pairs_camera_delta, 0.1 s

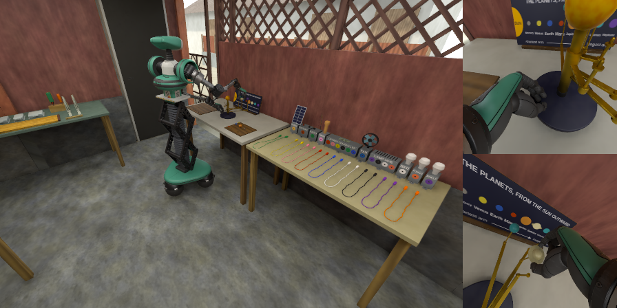R 119 -612 2273, -1 84 54, 90 -23 36, 24, tips 15 20 124, 15 74 126, 6 45 66, -10 41 59, -22 40 53. L -100 -469 2318, 50 82 27, -38 49 -79, 6, tips 15 -36 124, 24 -57 125, 6 -58 125, -10 -41 66, -22 -39 60. Base. Camera 1659, -1 -85 -53

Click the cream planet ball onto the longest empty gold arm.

R: position x=+2 y=+1 z=+1 rotation rx=-0.1 ry=+0.0 rz=+0.1 grip=-15 thumb thumb_x=+1 thumb_y=+3 thumb_z=+0 index index_x=+0 index_y=-2 index_z=+0 middle middle_x=+0 middle_y=+0 middle_z=+0 ring ring_x=+0 ring_y=+0 ring_z=+0 little little_x=+0 little_y=+0 little_z=+0 | L: position x=-2 y=+10 z=+7 rotation rx=-0.5 ry=-0.6 rz=+0.6 grip=+6 thumb thumb_x=+1 thumb_y=+0 thumb_z=+1 index index_x=+0 index_y=+0 index_z=+1 middle middle_x=+0 middle_y=-13 middle_z=+5 ring ring_x=+0 ring_y=+0 ring_z=+0 little little_x=+0 little_y=+0 little_z=+0 | base forward=+0 left=+0 turn_left=+0.0
